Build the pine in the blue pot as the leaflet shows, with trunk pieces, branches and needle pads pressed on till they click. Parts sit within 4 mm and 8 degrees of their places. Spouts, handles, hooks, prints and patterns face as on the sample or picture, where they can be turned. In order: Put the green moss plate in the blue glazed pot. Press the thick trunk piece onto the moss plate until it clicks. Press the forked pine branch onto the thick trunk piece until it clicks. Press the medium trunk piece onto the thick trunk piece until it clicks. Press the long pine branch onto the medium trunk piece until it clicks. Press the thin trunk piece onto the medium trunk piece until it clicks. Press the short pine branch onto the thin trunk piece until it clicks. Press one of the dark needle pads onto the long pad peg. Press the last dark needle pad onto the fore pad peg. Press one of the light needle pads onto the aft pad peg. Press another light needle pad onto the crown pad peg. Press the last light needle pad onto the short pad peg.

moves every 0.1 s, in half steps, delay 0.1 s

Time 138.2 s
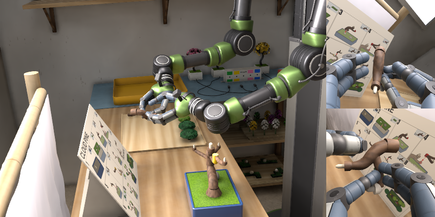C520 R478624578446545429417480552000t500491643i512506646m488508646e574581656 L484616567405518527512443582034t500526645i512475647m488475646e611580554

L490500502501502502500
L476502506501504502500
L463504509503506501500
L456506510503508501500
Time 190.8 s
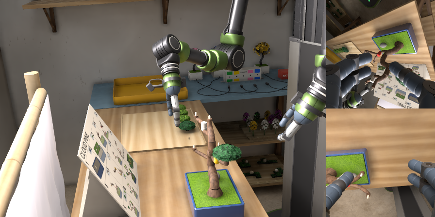C520 R503625571505600499492501600082t500450645i512549646m488549646e563594643 L572607488471577557449538423026t500522645i512479647m488479646e623595543

R502544644
R506546643
R510546643502500499500
R512548642504500498500
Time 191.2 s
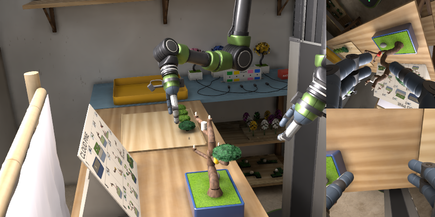C520 R504633596506600499492501600082t500450645i512549646m488549646e573596654 L572607488471577557449538423026t500522645i512479647m488479646e623595543

R516548641
R518550640
R522550640501500497500
R524552640
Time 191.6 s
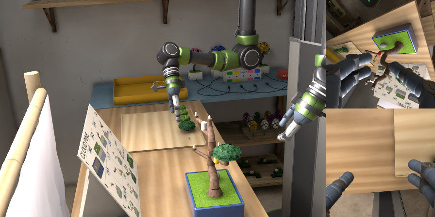C520 R507643623507600500492501600082t500450645i512549646m488549646e584596659 L572607488471577557449538423026t500522645i512479647m488479646e623595543

R526552639
R530554637
R530554637502500499500
R533554634
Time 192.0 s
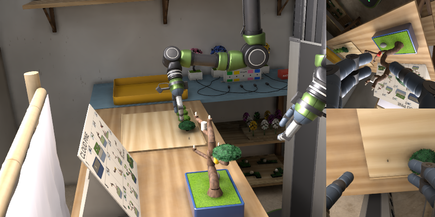C520 R511652646508600499492501600082t500450645i512549646m488549646e591596657 L572607488471577557449538423026t500522645i512479647m488479646e623595543

R532552628503500497500
R530546611
R525536589
R516522558
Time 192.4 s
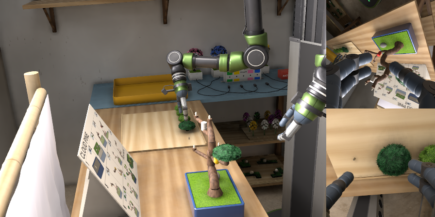C520 R516659664509600499492501600082t500450645i512549646m488549646e591596654 L572607488471577557449538423026t500522645i512479647m488479646e623595543

hold
hold
R501500502
hold
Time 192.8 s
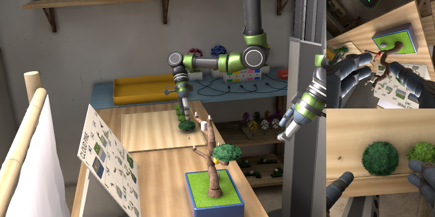C520 R517660667509600500492500600082t500450645i512549646m488549646e590596654 L572607488471577557449538423026t500522645i512479647m488479646e623595543

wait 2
R500500500
R500502500
hold
R500500500
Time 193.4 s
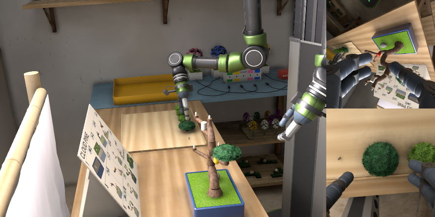C520 R516661666509600501492500600082t500450645i512549646m488549646e590596654 L572607488471577557449538423026t500522645i512479647m488479646e623595543

hold
hold
R500516500
R500532500
R503548501501498502500
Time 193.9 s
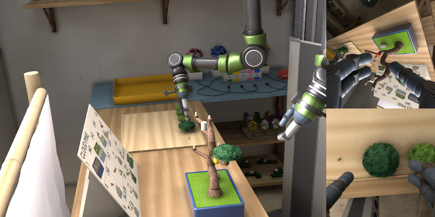C520 R516663666509600501492500600082t500450645i512549646m488549646e590596654 L572607488471577557449538423026t500522645i512479647m488479646e623595543

R503552501t500505500i500495500m500495500
R503548501t500506500m500494500
R503538501t500506500i500495500
Rt500506500i500495500m500495500
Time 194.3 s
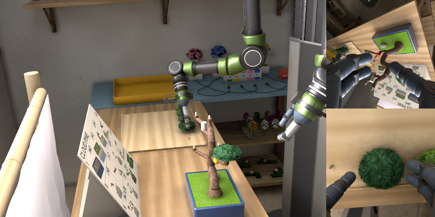C520 R516671666509600501491500600073t500455645i512545646m488544646e589596655 L572607488471577557449538423026t500522645i512479647m488479646e623595543

Rt500506500i500495500m500495500
R503502501t500506500i500495500m500495500
Rt500505500i500495500m500495500
Rt500500501i500495500m500500501
R501500502t500506500m500495500
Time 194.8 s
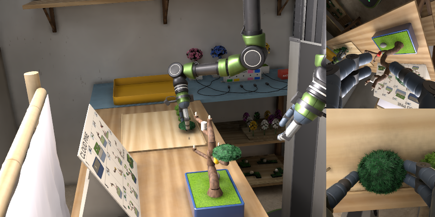C520 R517672666508600501491500600064t500460645i512540646m488541646e589596655 L572607488471577557449538423026t500522645i512479647m488479646e623595543

Rt500520496i500487498m500485498
R501498502t500532491i500478496m500476495
R501490502t500534489i500474494m500473494
R501480502t500533490i500473494m500472494
